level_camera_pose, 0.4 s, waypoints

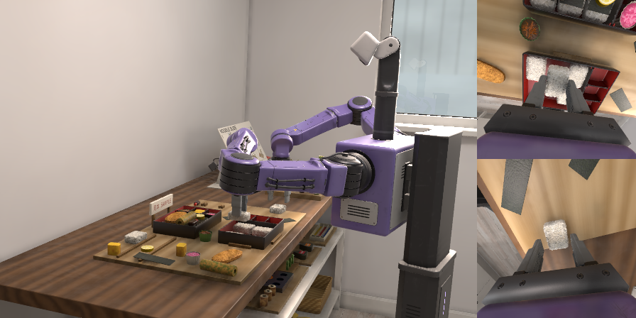R 166 477 1983, 0 100 0, -91 0 42, 54. L 20 441 1656, 0 100 0, 33 0 94, 41. Base. Camera 542, 1 17 99, 100 -4 0
R542619746500600500409500542054 L505610664500600500533500594041 B500500500

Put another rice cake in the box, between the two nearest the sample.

L505622664500600500534500594040
